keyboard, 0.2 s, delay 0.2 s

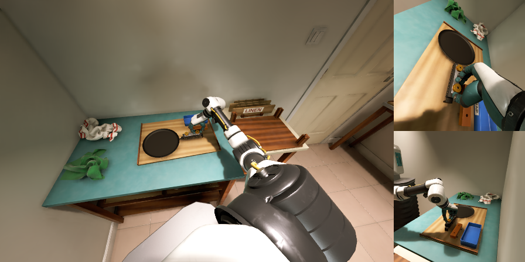R 7 617 561, 1 100 -1, -100 1 1, 27, tips 15 26 123, 23 68 124, 6 68 124, -10 43 56, -22 42 51. Base. Head -38 47. Camera 1493, 1 74 67, 100 -1 0

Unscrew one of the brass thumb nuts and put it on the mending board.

> d1 r1 s1 e20 z4 thumb 0 -1 0 index 0 1 0 middle 0 1 0 ring 0 1 2 little 1 -1 3
